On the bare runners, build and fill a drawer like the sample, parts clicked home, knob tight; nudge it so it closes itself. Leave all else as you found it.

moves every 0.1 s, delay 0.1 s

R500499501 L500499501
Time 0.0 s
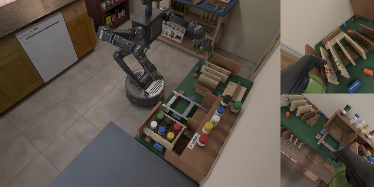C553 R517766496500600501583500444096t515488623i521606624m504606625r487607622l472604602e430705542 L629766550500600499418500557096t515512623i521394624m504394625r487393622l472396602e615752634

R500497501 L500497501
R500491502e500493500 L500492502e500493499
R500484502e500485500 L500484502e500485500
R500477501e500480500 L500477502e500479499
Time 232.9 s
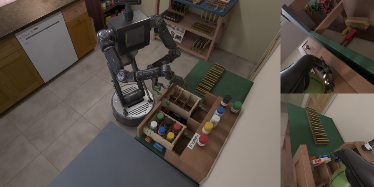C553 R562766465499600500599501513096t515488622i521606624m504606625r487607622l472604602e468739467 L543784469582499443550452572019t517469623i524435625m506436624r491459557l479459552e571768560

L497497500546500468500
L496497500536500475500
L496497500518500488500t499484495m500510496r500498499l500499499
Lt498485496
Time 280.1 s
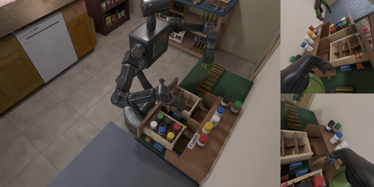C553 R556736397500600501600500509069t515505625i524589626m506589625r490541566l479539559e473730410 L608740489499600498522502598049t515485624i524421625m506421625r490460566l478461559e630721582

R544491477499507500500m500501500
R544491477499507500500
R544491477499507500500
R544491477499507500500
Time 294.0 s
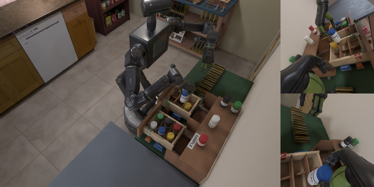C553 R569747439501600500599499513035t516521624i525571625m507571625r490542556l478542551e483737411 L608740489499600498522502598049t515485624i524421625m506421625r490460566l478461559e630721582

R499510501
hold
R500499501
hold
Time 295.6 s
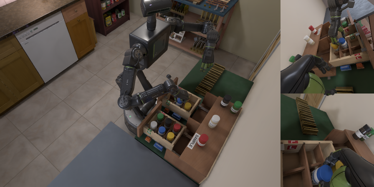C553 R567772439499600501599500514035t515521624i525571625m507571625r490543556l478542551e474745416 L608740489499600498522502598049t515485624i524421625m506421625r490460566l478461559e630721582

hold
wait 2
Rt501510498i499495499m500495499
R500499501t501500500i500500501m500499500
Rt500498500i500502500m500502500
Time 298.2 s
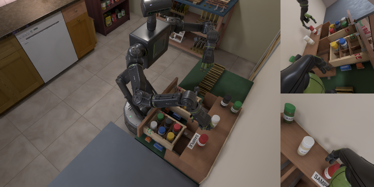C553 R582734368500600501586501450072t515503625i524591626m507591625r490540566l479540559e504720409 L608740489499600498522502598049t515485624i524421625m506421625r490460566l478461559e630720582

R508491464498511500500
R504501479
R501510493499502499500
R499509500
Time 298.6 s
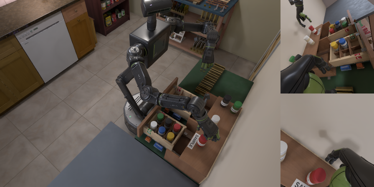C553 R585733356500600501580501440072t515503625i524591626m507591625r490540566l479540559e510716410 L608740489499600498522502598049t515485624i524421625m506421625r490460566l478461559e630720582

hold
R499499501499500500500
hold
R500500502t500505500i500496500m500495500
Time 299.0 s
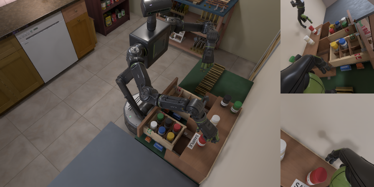C553 R585734356500600500580500439072t515503625i524591626m507591625r490540566l479540559e509717410 L608740489499600498522502598049t515485624i524421625m506421625r490460566l478461559e630720582

R500503502
R500506501499500500500i500496500m500495500
R500510501t499504500i500496500m500495500
R500514501t499504500i500496500m500495500
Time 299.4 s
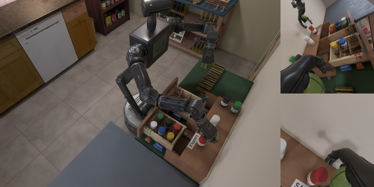C553 R585737356500600499580499439063t516508625i524587626m507586625r490540566l479540559e509719410 L608740489499600498522502598049t515485624i524421625m506421625r490460566l478461559e630720582

R500513501i500496500m500495500
R500508501t500504500i500496500m500495500
R500504502t500504500i500495500m500495500
Rt500504500i500495500m500495500
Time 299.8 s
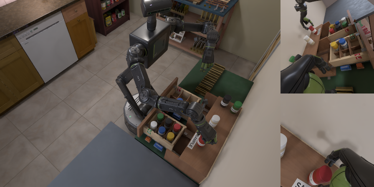C553 R586742355500600499580499439053t515512625i524582626m506579625r490540566l479540559e508721410 L608740489499600498522502598049t515485624i524421625m506421625r490460566l478461559e630720582

Rt500504500i500495500m500495500
R499498501t500504500i500495500m500495500
Rt500504500i500494500m500495500
Rt500504500i500494500m500495500
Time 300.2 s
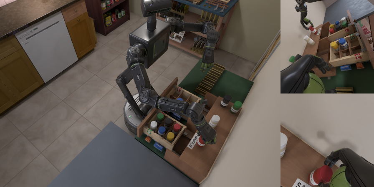C553 R586742355500600499580499439042t515517625i524575626m506573625r490540566l479540559e508721410 L608740489499600498522502598049t515485624i524421625m506421625r490460566l478461559e630720582

Rt500504500i500494500m500495500
Rt500500499i500494500m500500499
Rt500504499i500498499m500498499
Rt501512498i500495499m500495498r500500498l500500499
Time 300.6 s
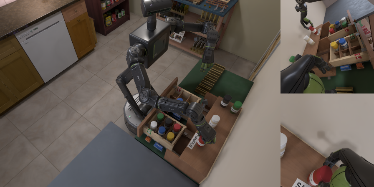C553 R586742355500600499580499439038t515517624i524570626m506571625r490540566l479540559e508721410 L608740489499600498522502598049t515485624i524421625m506421625r490460566l478461559e630720582

Rt502521497i499493498m499491498r500500497l500500497
Rt501516497i499494498m500493498
Ri499493498m500492498r500500497
R499497502t501514497i499492498r500500497l501501498
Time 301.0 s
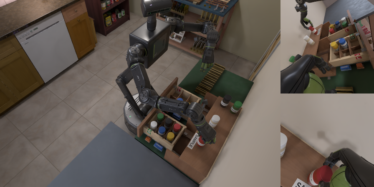C553 R586742355500600499580499439035t515520624i524570625m506570625r490540563l479540557e508721410 L608740489499600498522502598049t515485624i524421625m506421625r490460566l478461559e630720582

R499490502l501501498
R500483505r500500497l501501498
R501482520500499499500t501516497l500500498e496497498
R503485537500497500500t501517497r500501497l500500498e490505499
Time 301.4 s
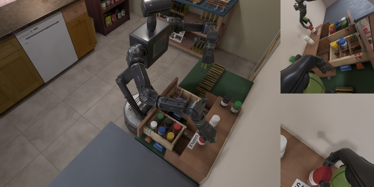C553 R586738357501600499580499439035t515519624i524570625m507570625r490540560l479541554e507720410 L608740489499600498522502598049t515485624i524421625m506421625r490460566l478461559e630721582

R503489549500496500500t502519496i499491498m499491497l500500498e489509499
R504492554500495500500t502521496i499490498m499490497r500501498l500501498
R504496556500495500500r500501498
R504498556500496500500
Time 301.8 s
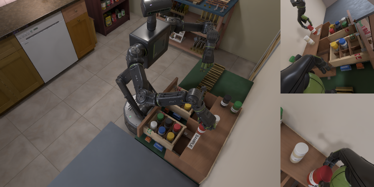C553 R587734377501600499583498445035t515520624i524570625m506570625r490541557l478541552e503724409 L608740489499600498522502598049t515485624i524421625m506421625r490460566l478461559e630720582

R504500556501496500500m500489496r499501499
R504502556501495500500
R504504556500495501500
R504506556500495501500
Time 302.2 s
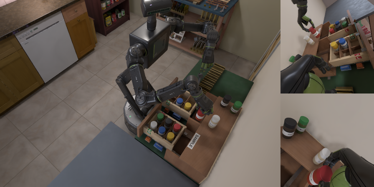C553 R589735401501600499587498450035t515520625i524570625m506570625r490542556l478542551e504729411 L608740489499600498522502598049t515485624i524421625m506421625r490460566l478461559e630720582

R505508555501495500500
R505511554501495500500
R504512554500495500500e514509507
R503513553500496500500
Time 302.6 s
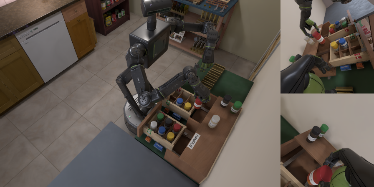C553 R591740424501600499590498456035t515520625i524570625m506570625r490542556l478542551e509733414 L608740489499600498522502598049t515485624i524421625m506421625r490460566l478461559e630721582

R503515549500496500500
R503517542501496500500
R502518526
R500517510
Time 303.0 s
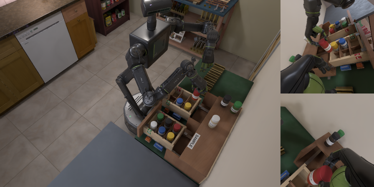C553 R593747444501600499592499462035t515520625i524570625m506570625r490542556l478542551e514738418 L608740489499600498522502598049t515485624i524421625m506421625r490460566l478461559e630721582

R499510501
R498503499
hold
hold
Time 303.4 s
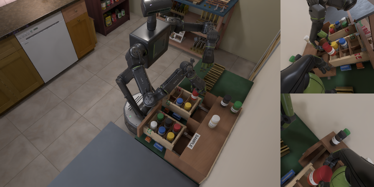C553 R593751445501600499592499462035t515520625i524570625m506570625r490542556l478542551e513740418 L608740489499600498522502598049t515485624i524421625m506421625r490460566l478461559e630721582

R499505500500500501500
R498512499500499502500
R497520500
R498525500
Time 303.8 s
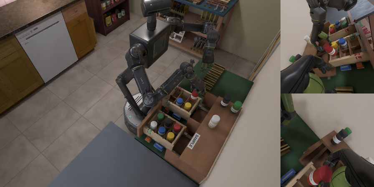C553 R592755444499600499593500462035t515520625i524570625m506570625r490542556l478542551e512742418 L608740489499600498522502598049t515485624i524421625m506421625r490460566l478461559e630721582

R499528500
R499528500
R498524500
R498519501
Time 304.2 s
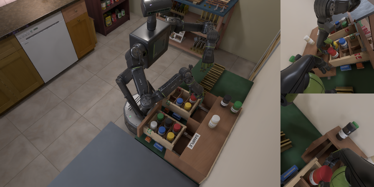C553 R592767444499600500593501463035t515520625i524570625m506570625r490542556l478542551e507748420 L608740489499600498522502598049t515485624i524421625m506421625r490460566l478461559e630721582

R499513501
R500509500
R499504500
hold
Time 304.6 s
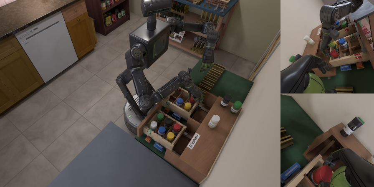C553 R592772444499600500593500463035t515520625i524570625m506570625r490542556l478542551e506750421 L608740489499600498522502598049t515485624i524421625m506421625r490460566l478461559e630721582

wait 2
Rt501511498i499495499m500495498
R499499500t499500500i500499500m500499500
R499498500t500498500i500502500m500502500
R499497501t500496500i500504500m500504500
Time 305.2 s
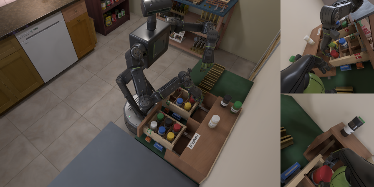C553 R592772444499600500593501463038t515517625i524570626m506570625r490542556l478542551e506750421 L608740489499600498522502598049t515485624i524421625m506421625r490460566l478461559e630721582

R499490501t500491500i500512500m500512500r500499502l500499501
R500481500500501500500t500483499i500519500m500520500r500499506l500499504
R505471496501503498500t500487500m500516500r500499505l500499503e512486496
R512463492503507497500t500493500m500509500l501498504
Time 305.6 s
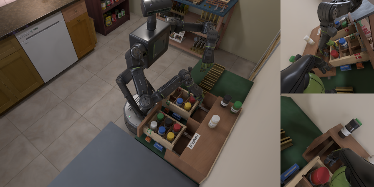C553 R593765444500600500592500461069t515504624i524588626m506588625r490541561l478540554e508747420 L608740489499600498522502598049t515485624i524421625m506421625r490460566l478461559e630721582

R519460487504511495500i499502500r500500502l501499504
R525460483505515494500t500501500r500500502l501499504
R527461481505516493500r500500502
R528462481505516492500r500500502
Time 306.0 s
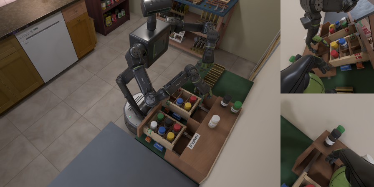C553 R604749437509599507582496443072t515503625i523590626m506590625r490541563l479539558e519740420 L608740489499600498522502598049t515485624i524421625m506421625r490460566l478461559e630721582

R527465481505517492500r500500502l500500501
R527468482505517493500r500500502
R527473482504516493500
R527478482504516493500
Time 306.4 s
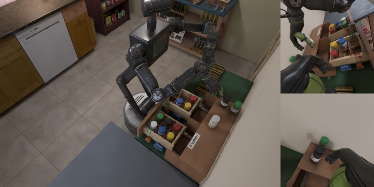C553 R617735429521597510565494424072t515503625i523590626m506590625r490540565l478539559e529732423 L608740489499600498522502598049t515485624i524421625m506421625r490460566l478461559e630720582

R526483481505517492500r500500501
R526487481505517492500
R527492482505516493500e518487511
R527496482505516493500
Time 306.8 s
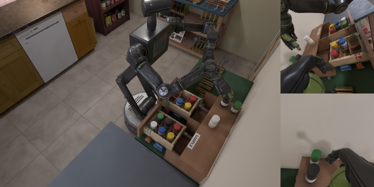C553 R630730421534593512544495410072t515503625i523590626m506590625r490540566l478539559e538727428 L608740489499600498522502598049t515485624i524421625m506421625r490460566l478461559e630720582

R527499481504517492500
R526501482504517492500
R526503483504515493500
R523507485504513494500
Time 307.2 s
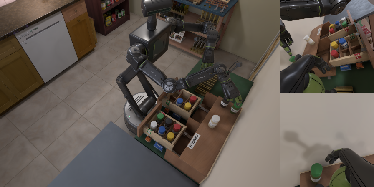C553 R642730413545589509521499402072t515503625i523590626m506590625r490540566l478539559e546722435 L608740489499600498522502598049t515485624i524421625m506421625r490460566l478461559e630720582

R515512491502509496500
R507515497
R501510500
R498503501500500499500
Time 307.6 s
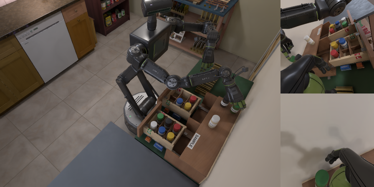C553 R647735410549587507514500401072t515503625i523590626m506590625r490540566l478539559e548722439 L608740490499600498522502598049t515485624i524421625m506421625r490460566l478461559e630720582

hold
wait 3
R498499499
hold
R498498499
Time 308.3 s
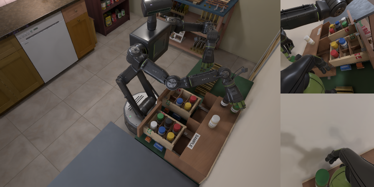C553 R647736410549587507514500401072t515503625i523590626m506590625r490540566l478539559e548723438 L608740490499600498522502598049t515485624i524421625m506421625r490460566l478461559e630720582

hold
hold
hold
R499503501t500504500i500496500m500495500
R500507502
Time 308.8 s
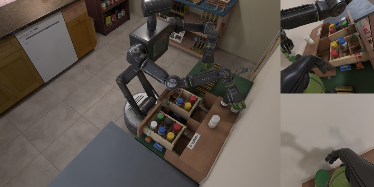C553 R647735410550587507514500401072t515503625i523590626m506590625r490540566l478539559e548723438 L608740490499600498522502598049t515485624i524421625m506421625r490460566l478461559e630720582

R502512502t500504500m500495500
R502514501t500504500i500496500m500495500
R501513501t500504500i500496500m500495500
R500509500t500504500m500495500
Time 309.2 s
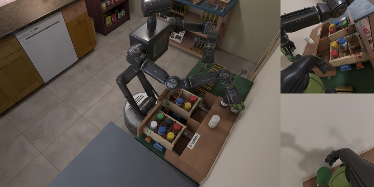C553 R649741411549587507514500401061t515508625i523585626m506584625r490540566l478539559e548725440 L608740490499600498522502598049t515485624i524421625m506421625r490460566l478461559e630720582

Rt500504500i500496500m500495500
R498500500t500504500i500496500m500495500
Rt500504500i500496500m500495500
Rt500504500i500495500m500495500
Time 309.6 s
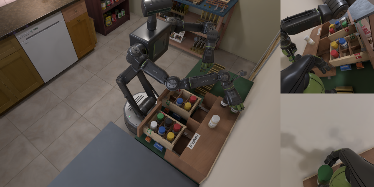C553 R649743411549587507514500401051t515513625i523580626m506577625r490540566l478539559e548726440 L608740490499600498522502598049t515485624i524421625m506421625r490460566l478461559e630720582

Rt500504500i500495500m500495500
Rt500504500i500494500m500495500
Rt500504500i500494500m500495500
R498499500t500505500i500494500m500495500
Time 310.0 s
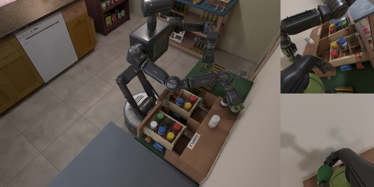C553 R649743411549587507514500401041t515517625i523574626m506572625r490540566l478539559e549726440 L608740490499600498522502598049t515485624i524421625m506421625r490460566l478461559e630720582

Rt500500499i500494500m500500499
Ri500494500m500501500
Rt500507499i500497499m500497499
Rt501516498i500495498m500493498r500500497l501500498
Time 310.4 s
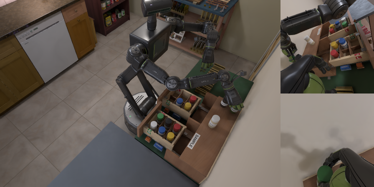C553 R649743411549587507514500401039t515515624i524568626m506571625r490540566l478539559e548726440 L608740490499600498522502598049t515485624i524421625m506421625r490460566l478461559e630720582

Rt502519497i499495498m500492498
R498497500t501516497i499493498r500500497l501501497
R498491500t501516497m500492498r500500497l501501497
R498482500i499492498
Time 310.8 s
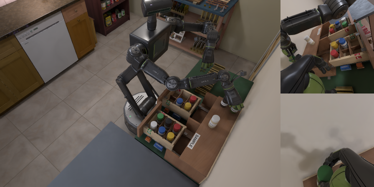C553 R649743411549587507514500401036t515519624i524569625m507570625r490540563l479540557e549725440 L608740490499600498522502598049t515485624i524421625m506421625r490460566l478461559e630720582

R498471500r500500497l500500498
R498463501t501517497i499491498m499491497r500500497l500500498
R498459501t502520496m499490497l500500498
R497459501500499500500t502521496i499490498r500501497l500501498e503471501
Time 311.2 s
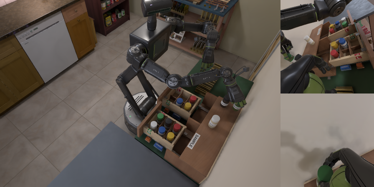C553 R649730411550587507513500401036t515519624i524569625m506570625r490540560l479540554e551717441 L608740489499600498522502598049t515485624i524421625m506421625r490460566l478461559e630720582

R493460504500496500500l500501498
R486462506500493500500m500489496r500501498
R478469512500489500500r500501498l500501498
R470478516500485500500
